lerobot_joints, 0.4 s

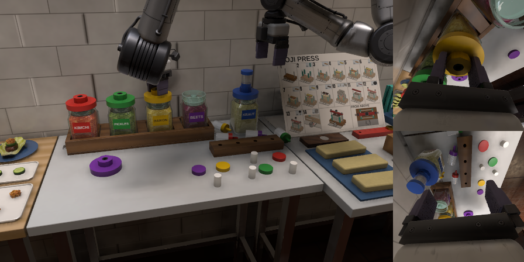R joints -28 -1 -38 137 -18 -114 -53, 160 -61 299, -1 1 -100, -98 17 1, 94. L joints 0 24 -24 104 22 -93 132, 365 237 183, 0 0 -100, -97 -26 0, 43. Torso joints 653. Base. Camera -581 598 515, 79 -43 -44, -47 -88 0
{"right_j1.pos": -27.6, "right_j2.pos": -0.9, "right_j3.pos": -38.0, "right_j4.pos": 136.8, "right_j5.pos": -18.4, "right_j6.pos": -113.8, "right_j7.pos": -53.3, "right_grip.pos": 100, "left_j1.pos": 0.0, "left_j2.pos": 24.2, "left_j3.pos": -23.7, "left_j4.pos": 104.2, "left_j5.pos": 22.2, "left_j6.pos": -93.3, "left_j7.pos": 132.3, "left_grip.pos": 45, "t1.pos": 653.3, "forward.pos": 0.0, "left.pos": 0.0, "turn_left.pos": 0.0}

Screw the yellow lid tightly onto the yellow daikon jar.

{"right_j1.pos": -27.6, "right_j2.pos": -0.9, "right_j3.pos": -38.0, "right_j4.pos": 136.9, "right_j5.pos": -18.5, "right_j6.pos": -113.9, "right_j7.pos": -53.3, "right_grip.pos": 100, "left_j1.pos": 2.9, "left_j2.pos": 29.5, "left_j3.pos": -30.6, "left_j4.pos": 103.8, "left_j5.pos": 26.9, "left_j6.pos": -90.1, "left_j7.pos": 113.6, "left_grip.pos": 35, "t1.pos": 652.9, "forward.pos": 0.1, "left.pos": 0.0, "turn_left.pos": 0.0}
